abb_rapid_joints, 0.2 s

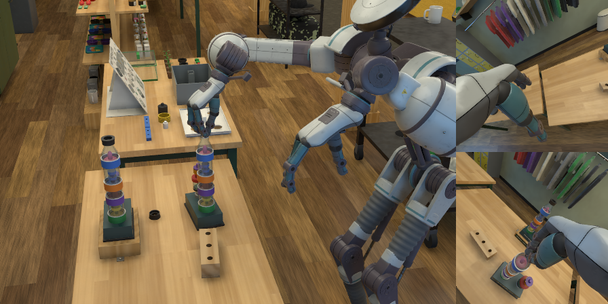R joints 108 58 -71 127 61 -85 64, 658 -176 350, 1 3 -100, 100 5 1, 0, tips 21 49 153, 33 62 154, 9 61 154. L joints 102 75 -44 110 77 -89 30, 661 459 502, 1 0 -100, -100 0 -1, 119, tips 22 14 152, 30 -130 154, 6 -130 154. Torso joints 449. Base. Camera 1311 1374 1123, -38 -81 -45, -90 43 -1
T_ROB_R: MoveAbsJ [107.9,57.6,-70.7,126.6,60.6,-85.0,64.1], vmax, fine, tool0;
T_ROB_R: g_MoveTo 0.0;
T_ROB_R: Set_thumb [21.2,49.3,152.8];
T_ROB_R: Set_index [33.3,62.5,154.1];
T_ROB_R: Set_middle [9.3,61.5,153.5];
T_ROB_L: MoveAbsJ [102.0,75.1,-44.4,109.8,77.3,-89.3,29.6], vmax, fine, tool0;
T_ROB_L: g_MoveTo 119.0;
T_ROB_L: Set_thumb [21.5,13.6,151.9];
T_ROB_L: Set_index [29.9,-129.6,153.6];
T_ROB_L: Set_middle [5.8,-130.1,154.5];
Set_torso [449.5];
Set_base [0.0,0.0,0.0];

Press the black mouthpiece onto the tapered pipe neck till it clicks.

T_ROB_R: MoveAbsJ [108.3,57.4,-70.3,126.6,61.3,-85.7,63.9], vmax, fine, tool0;
T_ROB_R: Set_thumb [22.2,58.8,149.7];
T_ROB_R: Set_index [32.4,59.2,152.8];
T_ROB_R: Set_middle [8.9,58.6,152.3];
T_ROB_L: MoveAbsJ [102.0,75.2,-44.3,109.8,77.3,-89.3,29.6], vmax, fine, tool0;
Set_base [0.0,-0.1,0.0];
